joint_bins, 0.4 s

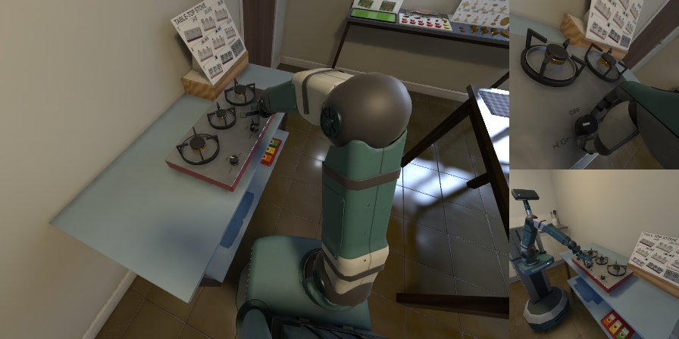R joints -25 24 105 14 11, 587 266 103, -3 11 -99, 96 28 0, 25, tips 15 19 124, 15 75 125, 6 43 74. Torso joints 479. Base. Camera 9 183 658, 54 8 -84, 14 -99 0

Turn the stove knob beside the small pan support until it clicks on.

124 128 126 129 71 67 128 128 128 128 128 128 128 128 128 128 128 128 128
